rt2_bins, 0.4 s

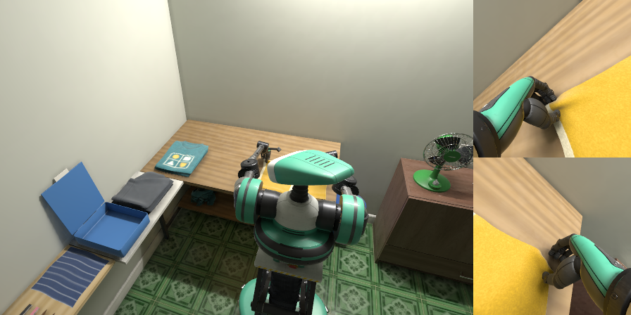R 755 -129 18, 0 0 -100, 100 0 0, 39, tips 15 20 124, 21 74 126, 4 74 126, -12 75 122, -28 77 109. L 757 257 17, 0 0 -100, -100 -1 0, 23, tips 16 -30 123, 21 -67 125, 4 -69 125, -12 -65 122, -27 -67 109. Base. Camera -763 -4 1238, 75 24 -61, 28 -96 -3

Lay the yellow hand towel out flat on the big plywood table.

0 129 128 137 128 128 128 153 128 128 128 128 128 128 128 128 128 128 128 128 128 128 128 128 128 138 128 128 128 187 127 130 128 128 128 128 128 128 128 128 130 128 128 129 128 128 128 128
